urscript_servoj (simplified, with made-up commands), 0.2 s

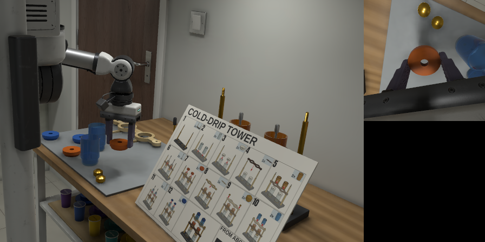R joints -80 95 97 130 91 81 -70, 594 97 110, 0 0 -100, -35 94 0, 57. Torso joints 682. Base. Camera -218 -710 548, 77 56 -30, 60 -79 8
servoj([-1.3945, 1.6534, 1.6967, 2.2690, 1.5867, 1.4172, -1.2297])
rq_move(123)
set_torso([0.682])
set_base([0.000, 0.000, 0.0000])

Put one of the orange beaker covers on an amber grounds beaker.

servoj([-1.3643, 1.7231, 1.5660, 2.2646, 1.4472, 1.4805, -1.2529])
rq_move(146)
set_base([0.000, 0.000, -0.0001])
